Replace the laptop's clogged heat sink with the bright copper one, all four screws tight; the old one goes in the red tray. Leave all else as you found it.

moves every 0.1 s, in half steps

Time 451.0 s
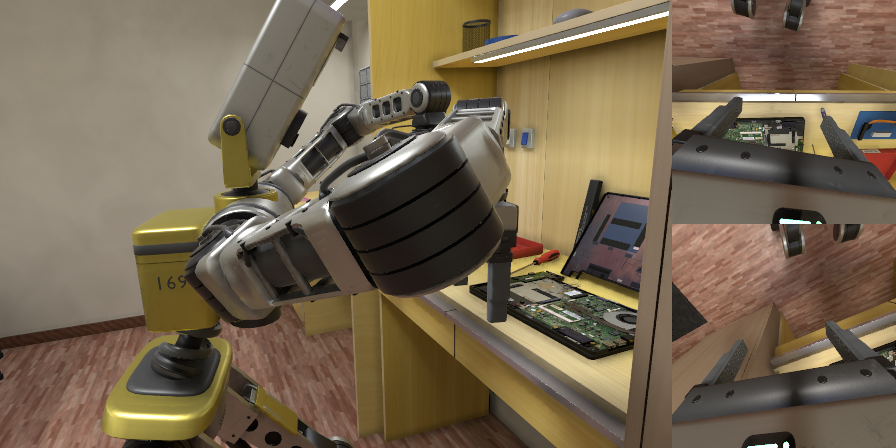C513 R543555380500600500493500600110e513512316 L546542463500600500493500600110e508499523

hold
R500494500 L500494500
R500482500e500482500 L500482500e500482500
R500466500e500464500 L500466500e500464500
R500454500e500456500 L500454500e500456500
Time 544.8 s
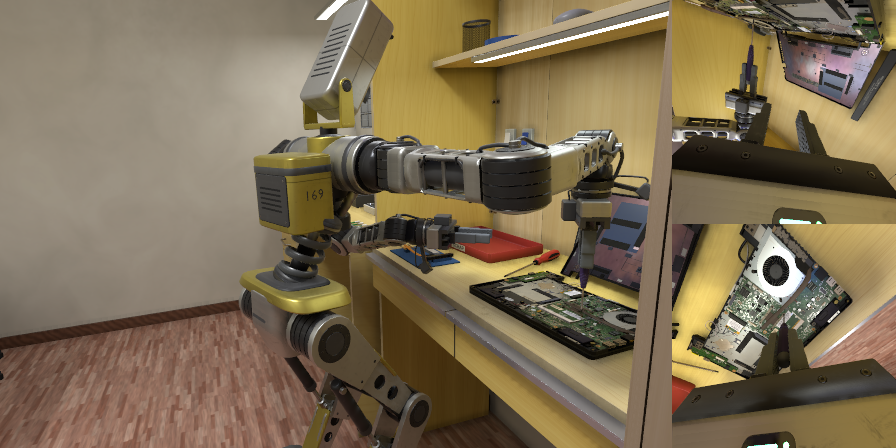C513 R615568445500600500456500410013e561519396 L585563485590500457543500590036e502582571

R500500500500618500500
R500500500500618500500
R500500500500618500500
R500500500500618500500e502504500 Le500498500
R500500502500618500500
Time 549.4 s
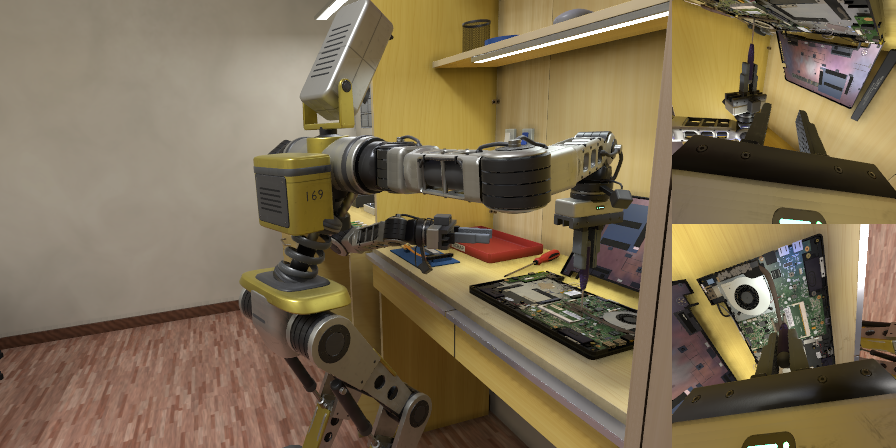C513 R615569445500600500407500463013e561519396 L584563485590500457543500590036e502582571

R500506500500380500500
R500506500500380500500
R500506500500380500500
R500506500500380500500e500504500 Le500498500
R500506500500378500500
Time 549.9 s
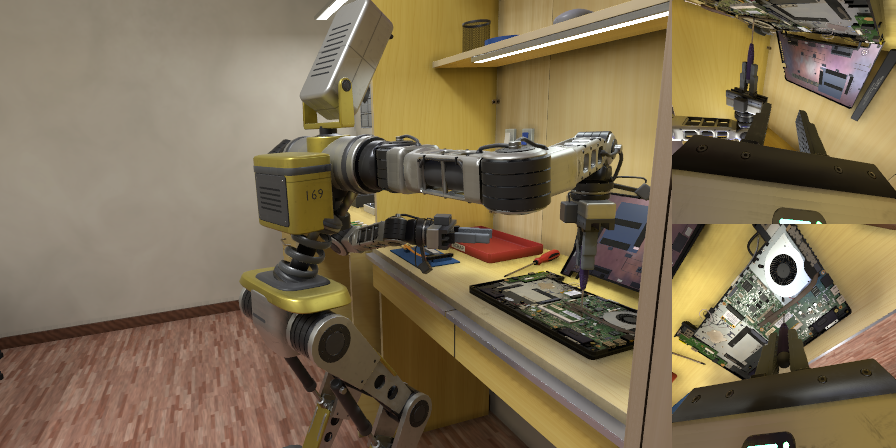C513 R615569445500600500493500400013e561519397 L584563485590500457543500590036e502581571

R500506500500378500500
R500506500500388500500
R500506500500430500500
R500506500500474500500
R500500500
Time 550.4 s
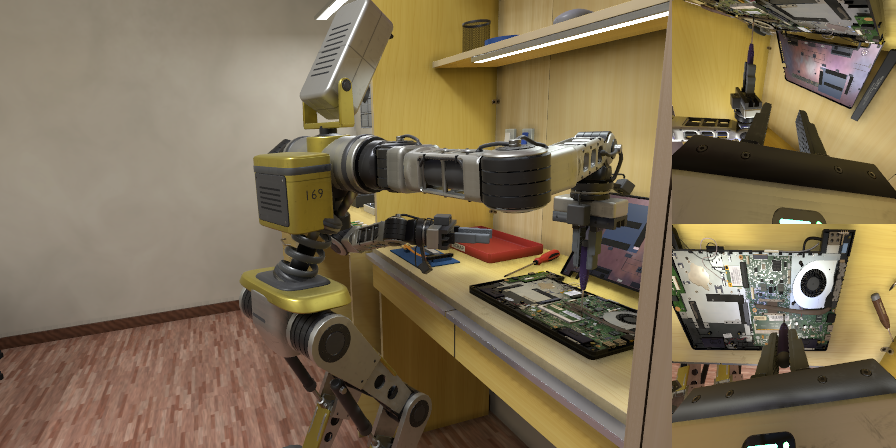C513 R615569445500600500554500416013e561519397 L584563485590500457543500590036e502581571

R500496500500506500500
R500494500500548500500e502506498
R500496500500592500500
R500500500500612500500
R500500500500618500500e500502500 Le500498500
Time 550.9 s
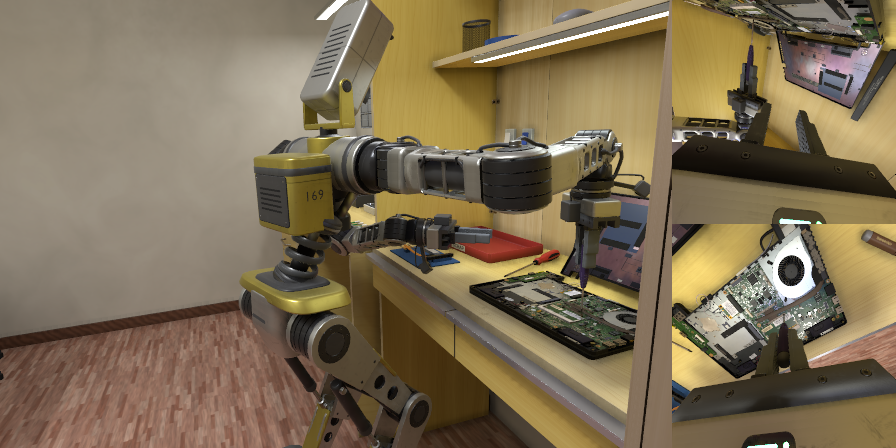C513 R615568445500600500488500401013e561519397 L585563485590500457543500590036e503582571

R500500500500618500500
R500500500500618500500
R500500500500618500500
R500500500500618500500e500504500 Le500498500
R500500500500618500500 Le494500499
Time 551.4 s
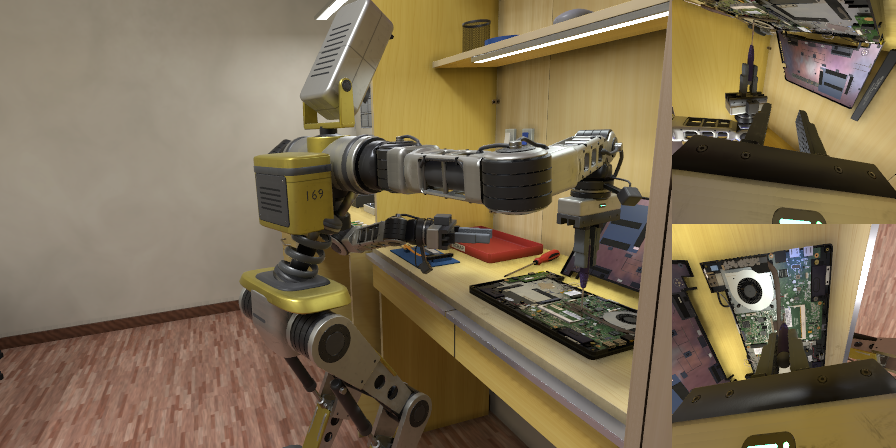C513 R615568445500600500405500468013e561519397 L585563485590500457543500590036e503581571

R500500500500618500500
R500502500500618500500
R500500500500618500500e498502498
R500500500500618500500
R500500500500618500500
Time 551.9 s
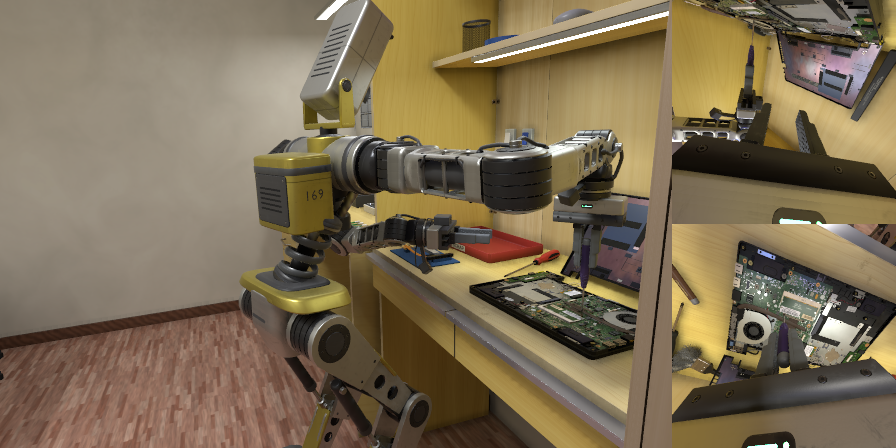C513 R615568445500600500430500572013e562519397 L585563485590500457543500590036e502582570

R500500500500618500500e498502500 Le500498500
R500500500500618500500
R500500500500618500500
R500500502500618500500e498500498
R500500502500618498500
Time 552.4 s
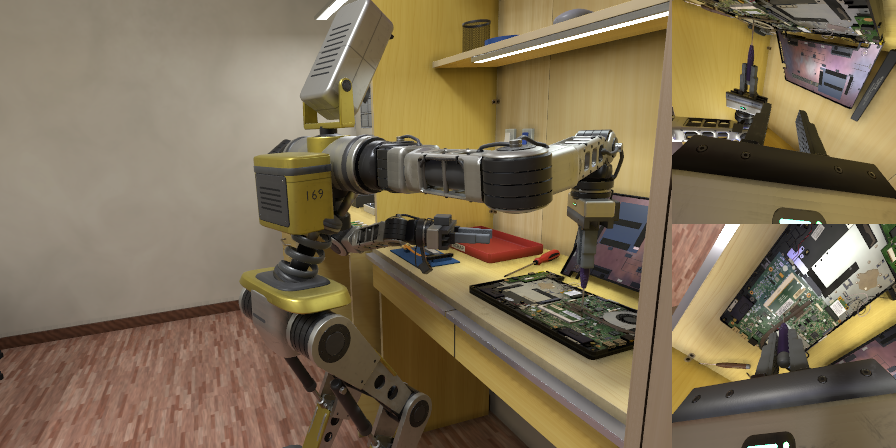C513 R615568445500600500534500594013e562519397 L585563485590500457543500590036e502582571

R500500500500618500500
R500500500500618500500e500502498
R500500500500618500500
R500500500500618500500
R500500500500618500500e500500498
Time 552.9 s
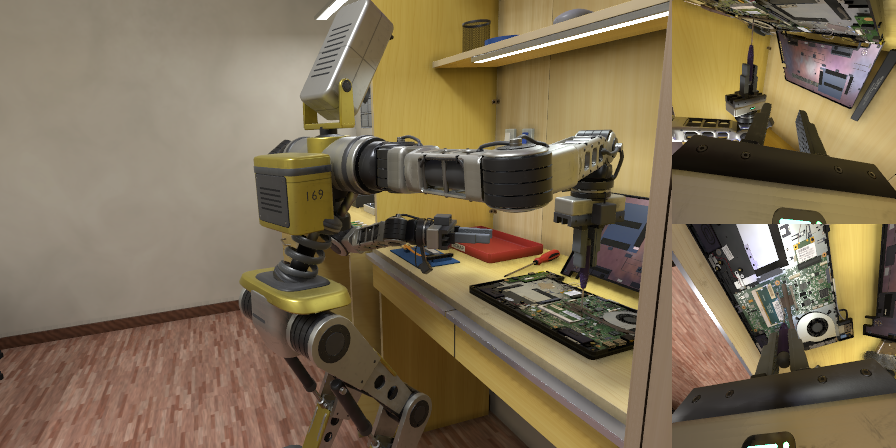C513 R615568445499600500600501510013e562518397 L585563485590500457543500590036e502582571

R500498500500618500500
R502500500500610500500
R500506500500568500500
R500510500
R500508500500504500500
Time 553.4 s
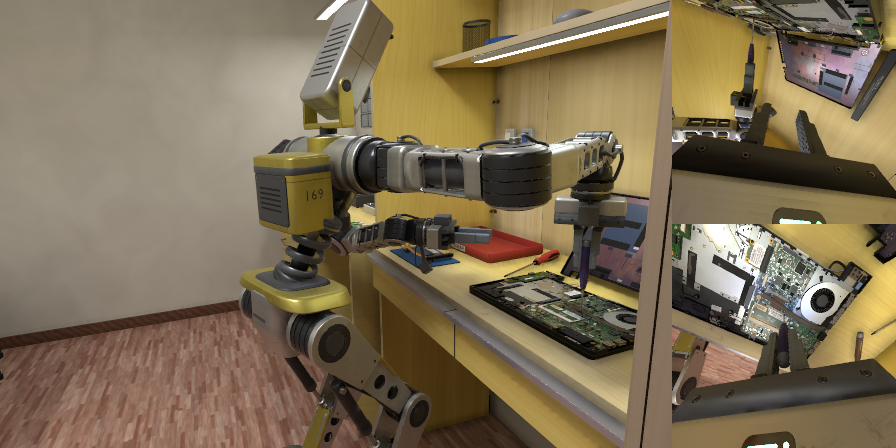C513 R615569445500600500586500448013e562518397 L584563485590500457543500590036e502582571

hold
hold
R500506498500448500500e500506498
R498506498500398500500
R498506498500382500500
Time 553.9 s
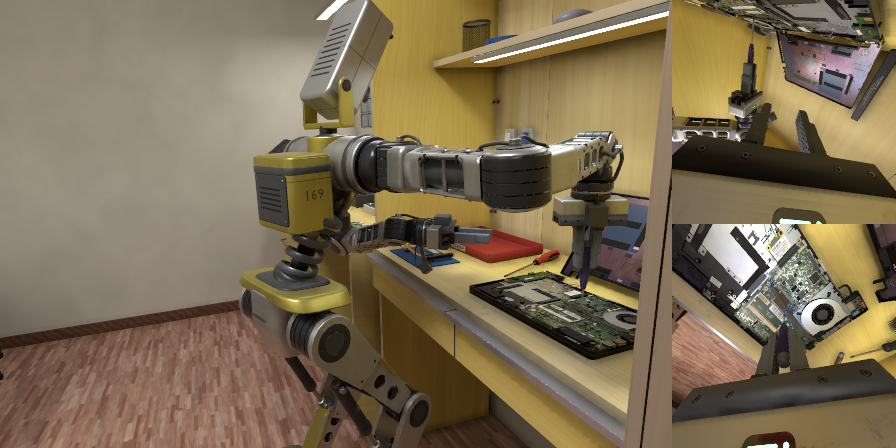C513 R615569445500600500598500482013e562518397 L584563485590500457543500590036e502582571

R500506498500380500500e498502498
R500506498500380500500
R500506498500380500500
R500506498500380500500e498502498
R500506498500380500500
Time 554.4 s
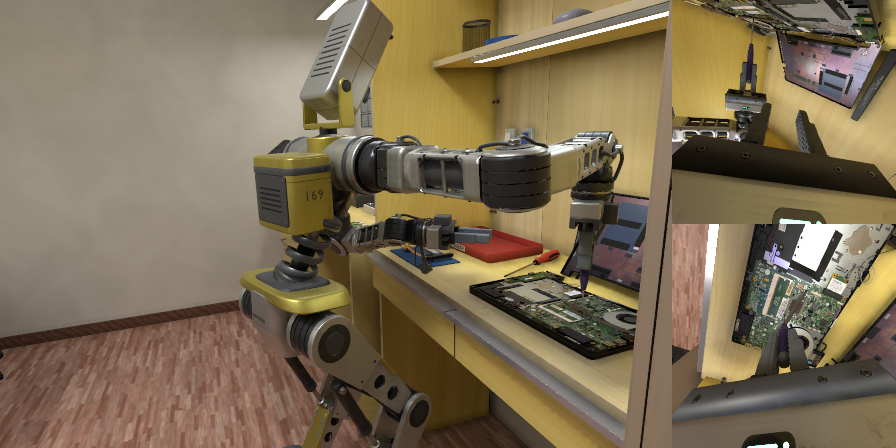C513 R615569445500600500550500587013e561519397 L584563485590500457543500590036e502582571

R500506498500380500500
R500506498500378500500e498502498
R500506498500378500500
R502506498500380500500
R502506498500380500500e500502498
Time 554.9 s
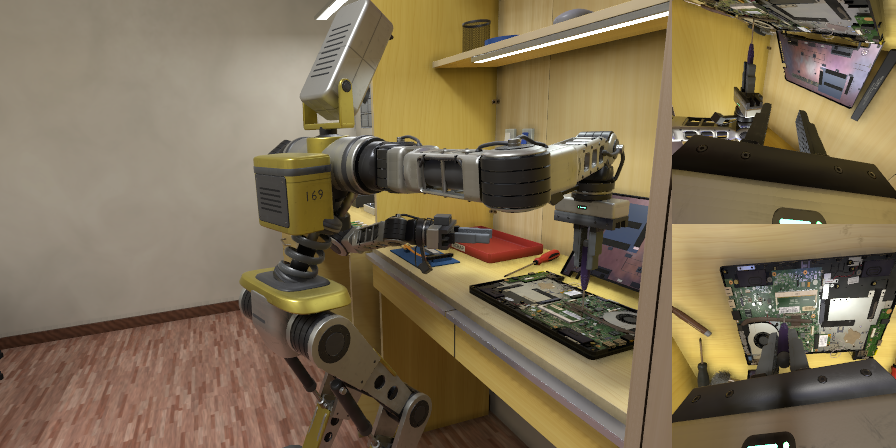C513 R615569444500600500443500582013e561518396 L584563485590500457543500590036e502582571

R502506498500380500500
R500506500498380500500
R500506500498380498500e500504500 Le500498500
R502506500500378500500
R502506500500378500500
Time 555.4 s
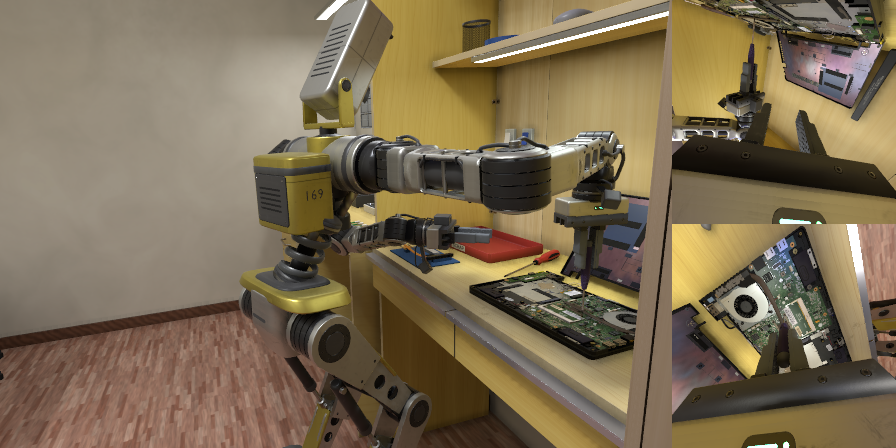C513 R615569445500600500401500484013e561519397 L584563485590500457543500590036e502582571

R500506500500380500500
R500506500500380500500e500502498
R500506500500380500500
R500506500500380500500
R500506500500380500500e500504500 Le500498500
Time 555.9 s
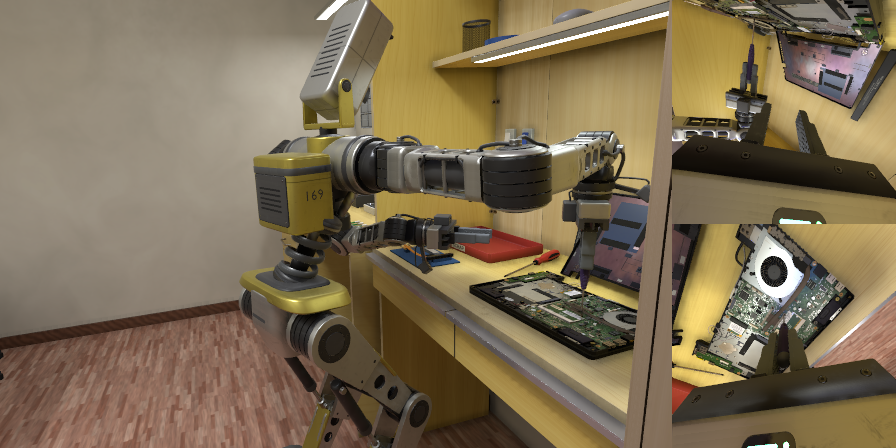C513 R615569445500600501471500404013e562519397 L584563485590500457543500590036e502582571

R500506500498378500500
R500506500498378500500
R498506500500388500500
R500506498500430500500
R500506498500474500500
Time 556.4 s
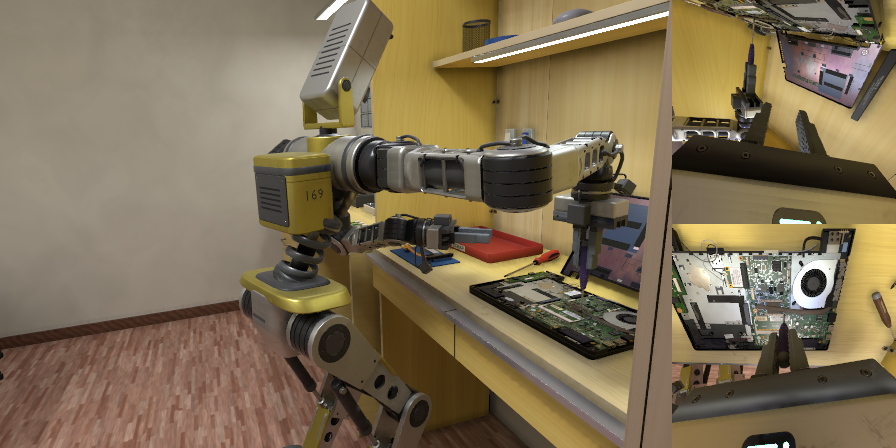C513 R615569445499600500554500416013e562519397 L584563485590500457543500590036e502581571

R500500498
R500496498500506500500
R500494498500548500500e498506500 Le500498500
R500496500500594500500
R500500500498614500500
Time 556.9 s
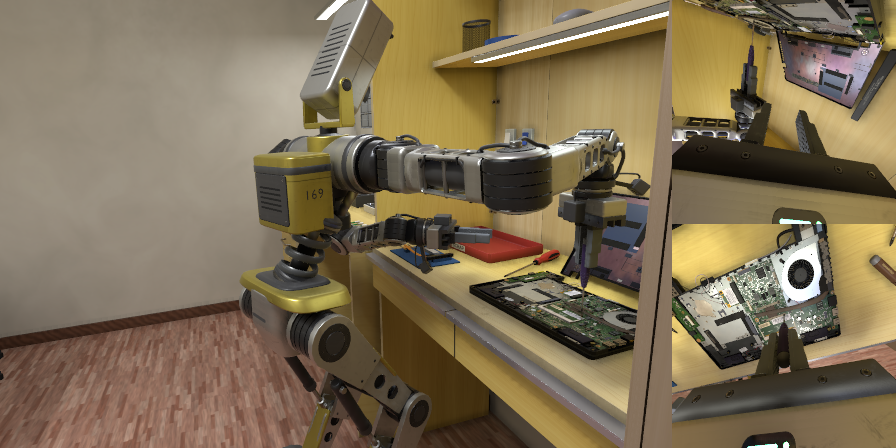C513 R615568445500600500510500400013e562519397 L585563485590500457543500590036e502581571

R498502500498616500500e498500498
R500500500500618500500
R500498500500618500500
R500500500500618500500e500502498
R500500500500618500500 Le494500499
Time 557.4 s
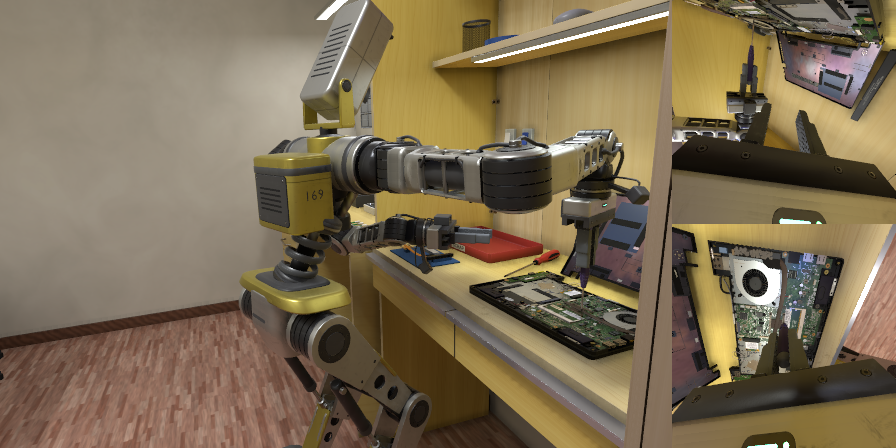C513 R615568445500600500421500438013e562519397 L585563485590500457543500590036e503582571

R500500500500618500500e498500498
R498500500500618500500
R500500500500618500500
R500500500500618500500e502502500
R500500500500618500500
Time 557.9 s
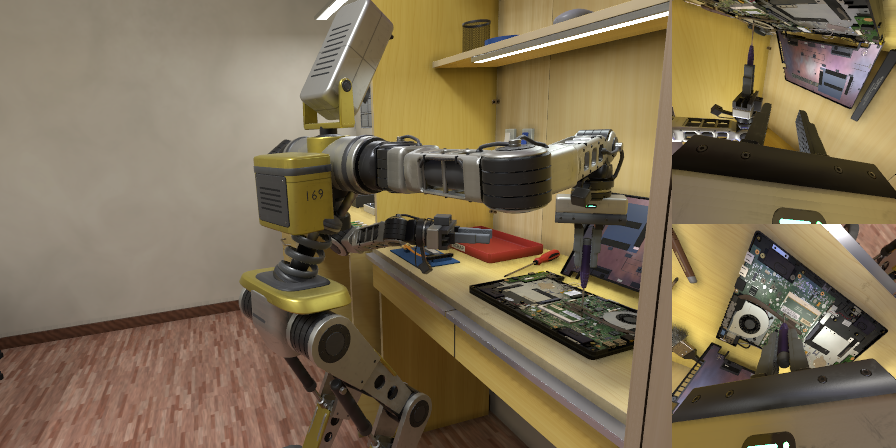C513 R615568445500600500416500554013e561519397 L585563485590500457543500590036e502582571

R500500500500618500500
R500500500500618500500e502502498
R500500500500618500500
R500500502500618500500
R500500502500618500500
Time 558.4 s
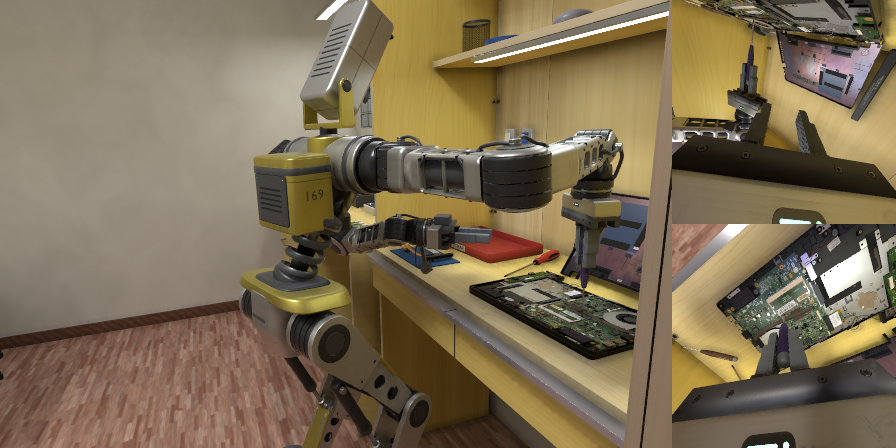C513 R615568445500600500513500599013e561518397 L585563485590500457543500590036e502582570

R500500500500618500500e500502498
R500500500500618500500
R500500500500618500500
R500500500500618500500e500502498
R500500500500618498500
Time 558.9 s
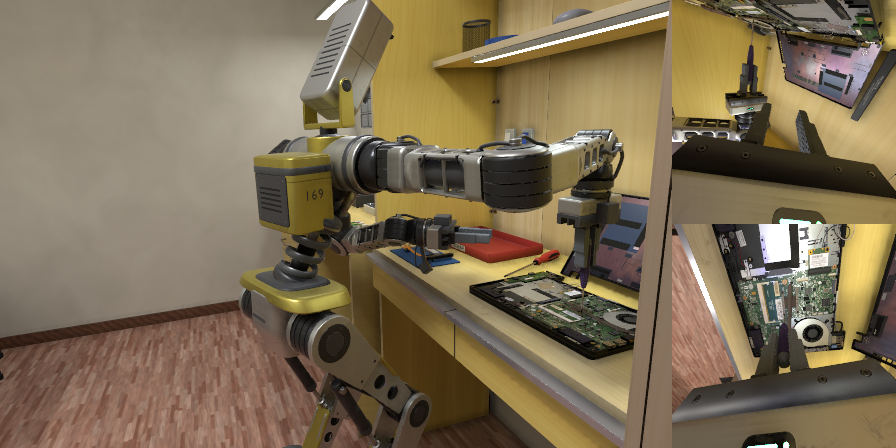C513 R615568445500600500595500532013e562518397 L585563485590500457543500590036e502582570

R502500500500618498500
R500500500500618500500e502502500
R500500500500610500500
R500506500500568500500
R500510500
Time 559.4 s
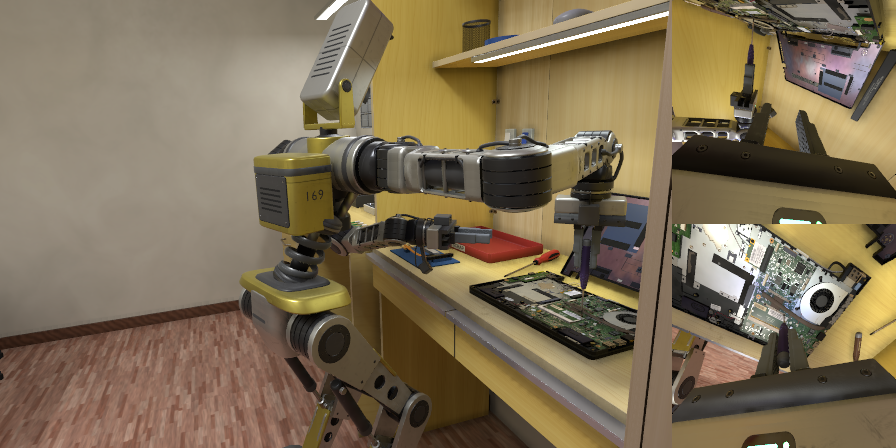C513 R615569445500600500586500449013e561518397 L584563485590500457543500590036e502582571

R500508500500504500500
hold
hold
R500506500500448500500
R500506500500398500500
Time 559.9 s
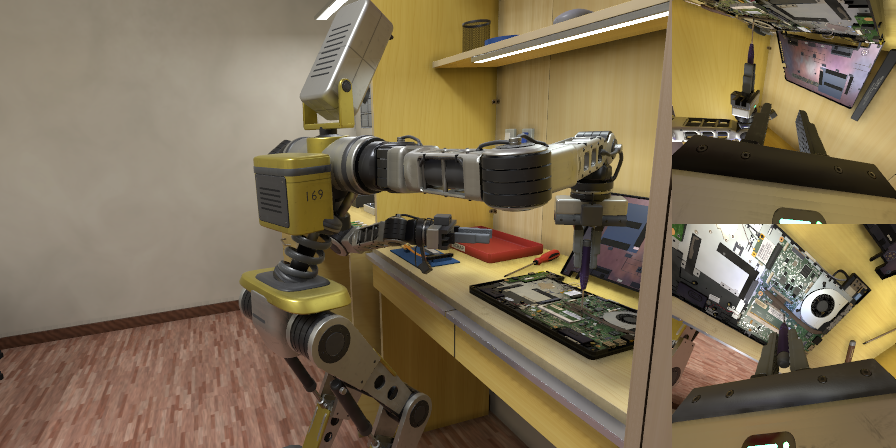C513 R615569445500600500592500461013e561518397 L584563485590500457543500590036e502582571

R500506500500382500500e500504498
R500506498500380500500
R500506498500380500500
R500506500500380500500e500502498
R500506500500380500500
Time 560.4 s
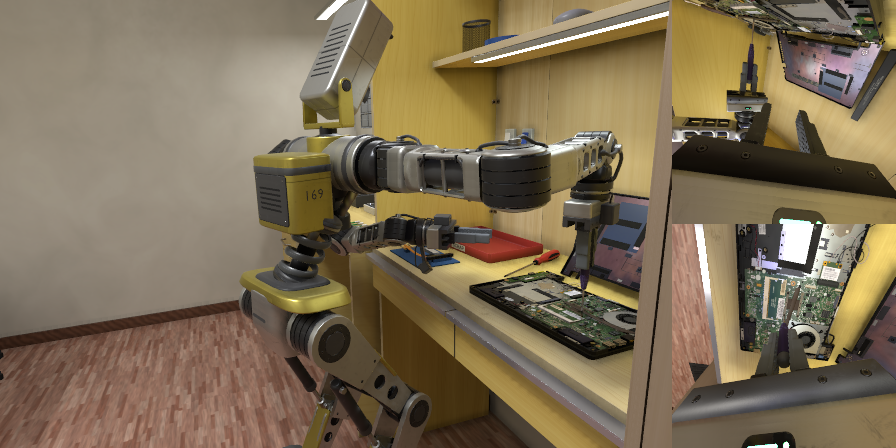C513 R615569445500600500568500573013e561518397 L584563485590500457543500590036e502582570

R500506500500378500500
R500506498500378500500e500502498
R500506498500380500500
R500506500500380500500
R500506500500380500500e500502498
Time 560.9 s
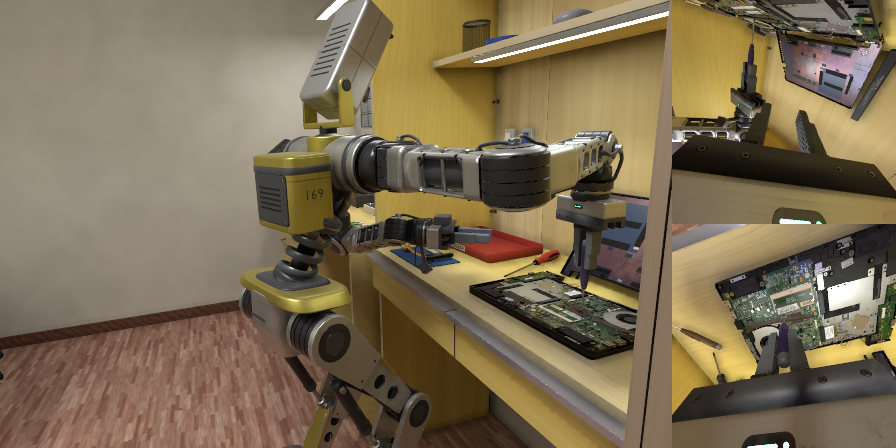C513 R615569445500600500463500593013e561518396 L584563485590500457543500590036e502582570

R500506500500380500500
R500506500500380500500
R500506500500378500500e500502498
R500506500500378500500
R500506500500380500500
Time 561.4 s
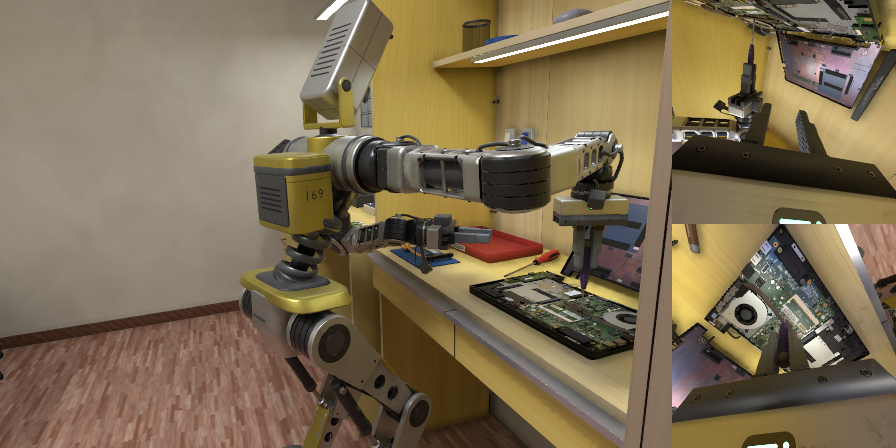C513 R615569445500600500400500507013e561519396 L584563485590500457543500590036e502582570

R500506500500380500500e500500498
R500506500500380500500
R500506500500380500500
R500506500500380500500e502504500
R500506500500380500500
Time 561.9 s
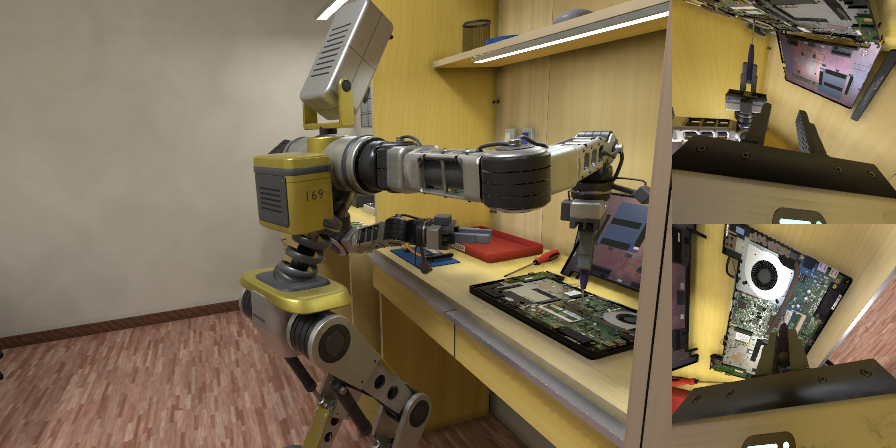C513 R615569445500600500450500413013e561519397 L584563485590500457543500590036e502582570

R500506500500378500500
R500506500500378500500
R500506500500380500500e502504500 Le500498500
R500506500500388500500
R500504500500430500500
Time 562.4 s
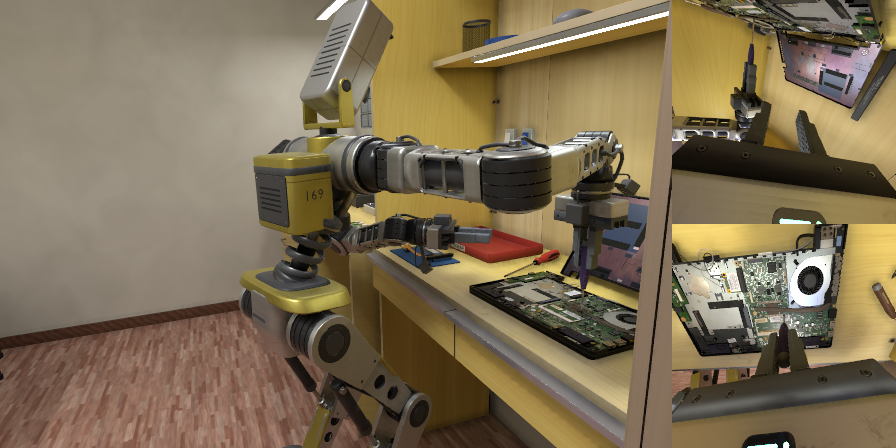C513 R615569445500600500550500414013e561519397 L584563485590500457543500590036e502582571

R500502500500474500500
hold
hold
hold
hold
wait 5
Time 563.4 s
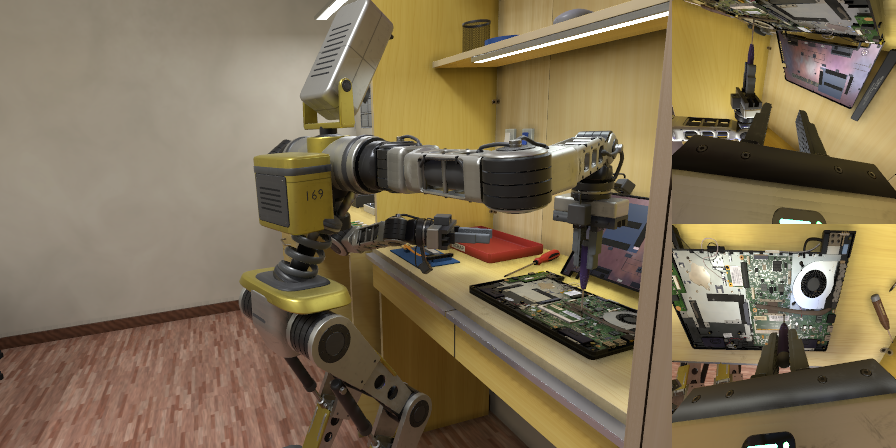C513 R615569445500600500555500416013e561519397 L584563485590500457543500590036e502582571

R500500500
R500498500
hold
R500496500
R500492500
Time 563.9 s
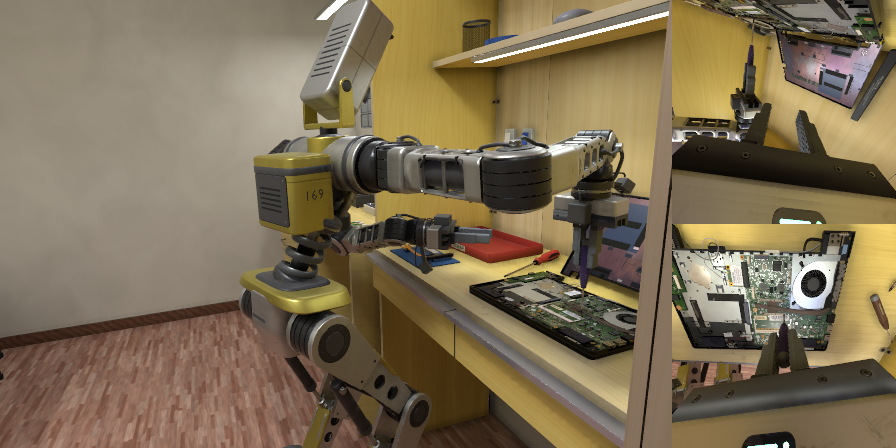C513 R615568445500600500555500416013e561519397 L585563485590500457543500590036e502582571

R500488500
R500484500
R500482500
R500482500
R500484500
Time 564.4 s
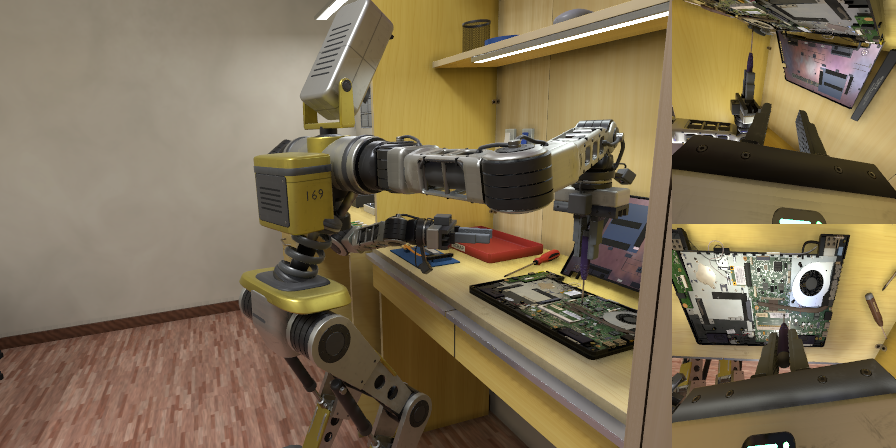C513 R615564445500600500555500416013e562519397 L585563485590500457543500590036e502582571

R500490500
R500496500
hold
hold
R495492515500526500500
R486484536500554500500
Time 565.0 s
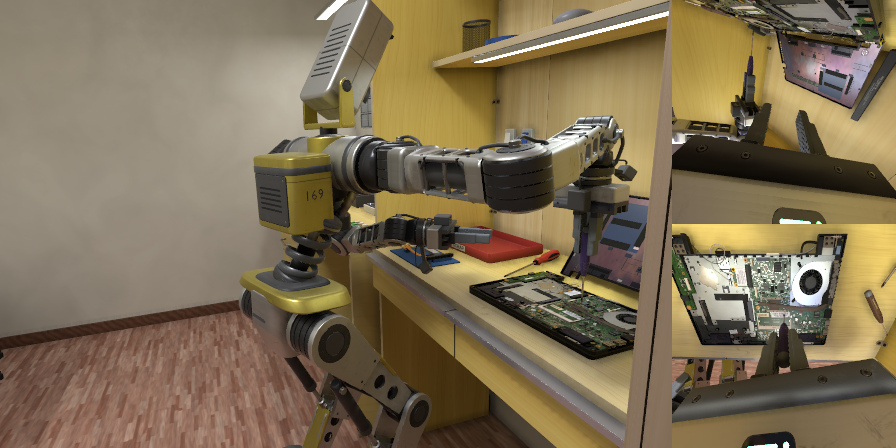C513 R614562446500600500548500412013e563519397 L585563485590500457543500590036e502582571

R475484566500562500500
R467488593500562500500
R460494610500564502500
R456498615500566502500
R456500617500566500500
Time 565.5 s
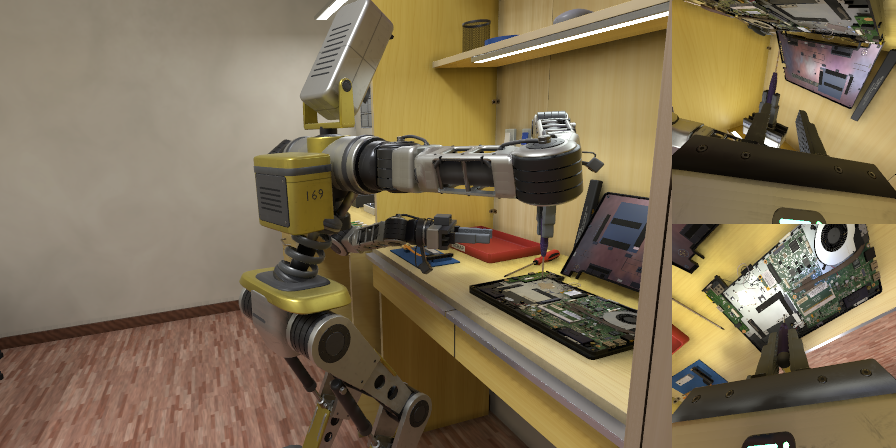C513 R606559468500600500496500400013e578518406 L585563485590500457543500590036e502582571

R457500620502564500500e583490578 Le500498500
R457500620502564500500e580484591
R456498617500566500500
R456502617502566500500
R457500620502564500500
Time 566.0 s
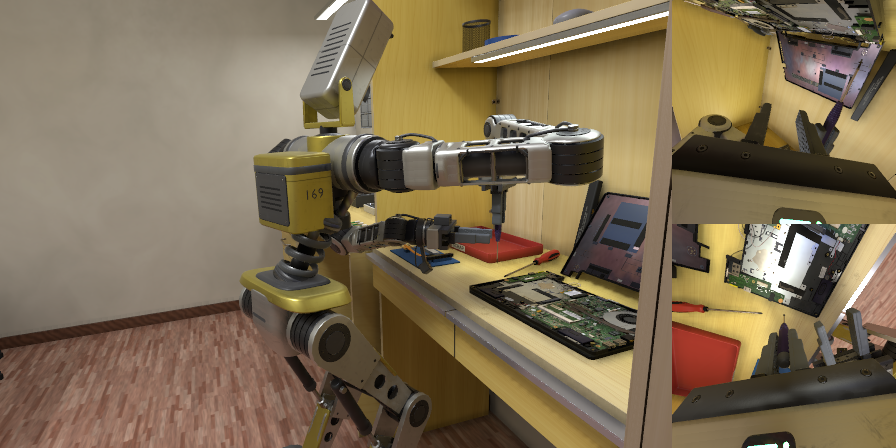C513 R593559504500600500435500424013e600515433 L585563485590500457543500590036e502581571

R455500619502564500500
R455500619500564500500
R456500617500564500500e514480632
R458500618502564498500
R457498620502566498500
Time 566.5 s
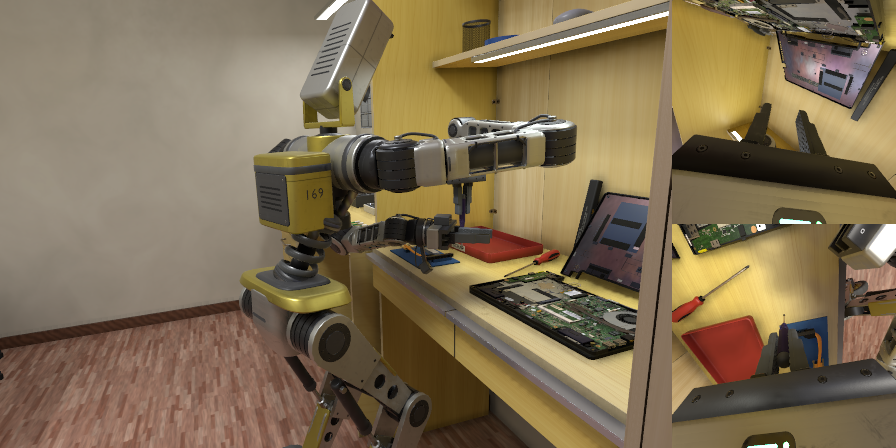C513 R581560537500600499403500475013e606512470 L585563485590500457543500590036e502581571

R457500620502566500500
R459504614502564500500
R461510602502564500500
R472526580502564500500e467502575
R482540555500564498500
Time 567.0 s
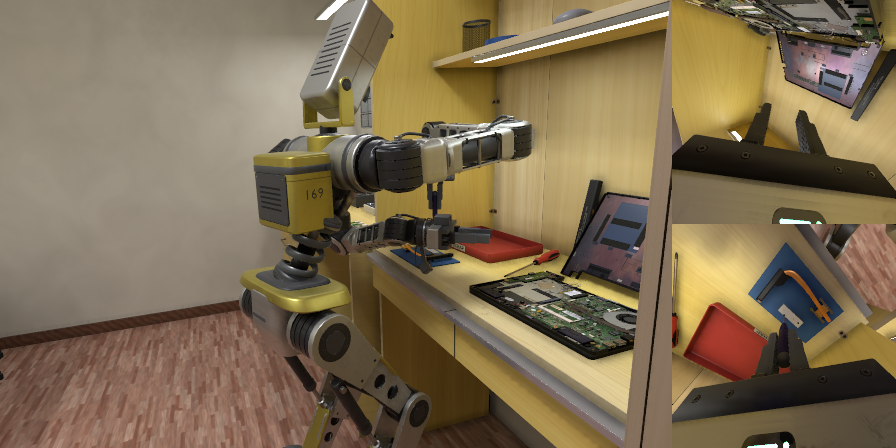C513 R570562566500600500406500535013e598511499 L584563485590500457543500590036e502581571

R491538533500564498500
R496528520502560500500
R500514508502536500500
R500504502500512500500
R500500500500502500500
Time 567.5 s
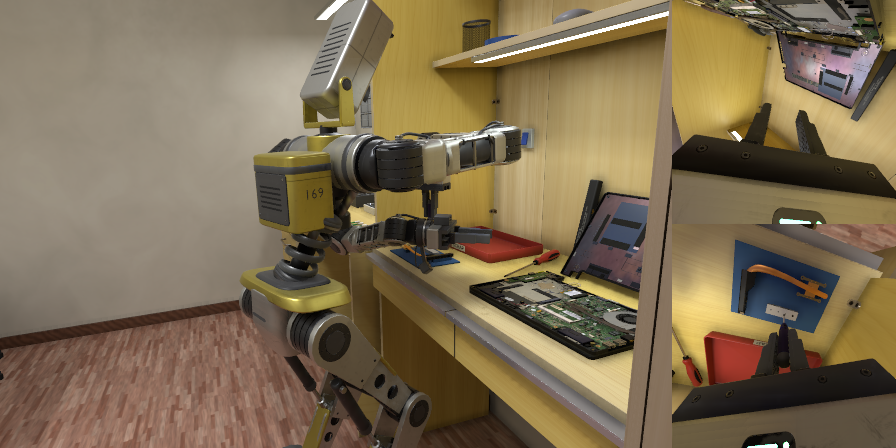C513 R569569571500600500428500569013e596514504 L585563485590500457543500590036e502581571

hold
hold
R500502500
R500506500
R500506500
R500506500
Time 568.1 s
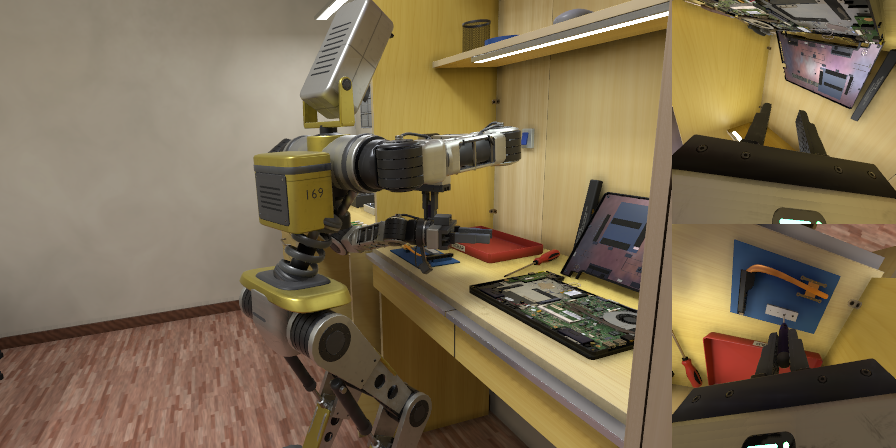C513 R569570571500600500428500569013e596514504 L585563485590500457543500590036e502581571

hold
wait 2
R498504502
R495504503
R495504503
R495504503
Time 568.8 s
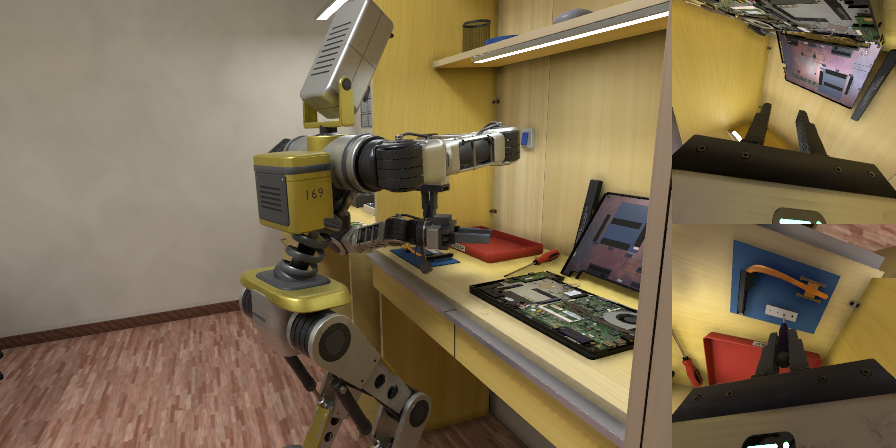C513 R568570571501600500428501569013e595514505 L584563485590500457543500590036e502581571

R495504505
hold
hold
hold
hold
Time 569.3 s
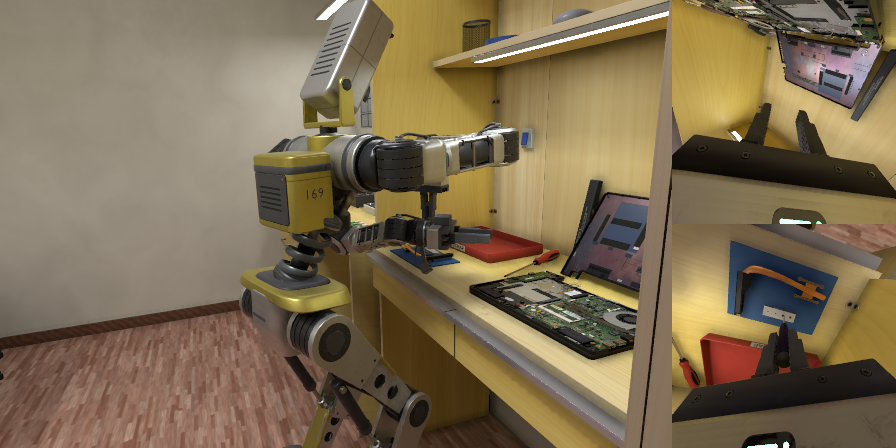C513 R568570572500600500428500569013e595515505 L585563485590500457543500590036e502581571

R498498502
R497498503
R495492505
R495484503500504500500
R502474492500524500500
